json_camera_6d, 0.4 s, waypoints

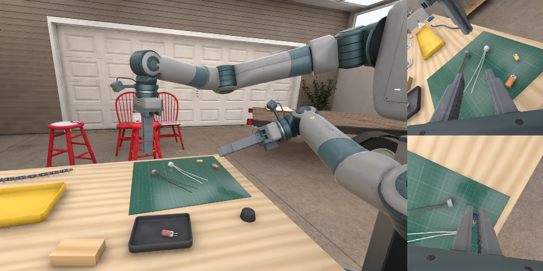R -180 43 638, -6 96 28, -54 -26 80, 9. L 58 51 612, -92 36 11, 17 12 98, 40. Camera 282, 3 -97 -26
{"right": {"position": [-0.180, 0.043, 0.638], "rotation": [-0.842, 0.100, -0.530, -0.536, -0.264, 0.802], "gripper": 0.009}, "left": {"position": [0.058, 0.051, 0.612], "rotation": [-0.343, -0.924, 0.169, 0.165, 0.118, 0.979], "gripper": 0.040}}

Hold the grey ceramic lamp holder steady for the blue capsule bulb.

{"right": {"position": [-0.184, 0.041, 0.633], "rotation": [-0.978, -0.014, -0.210, -0.199, -0.263, 0.944], "gripper": 0.000}, "left": {"position": [0.050, 0.050, 0.608], "rotation": [-0.362, -0.917, 0.170, 0.183, 0.109, 0.977], "gripper": 0.041}}
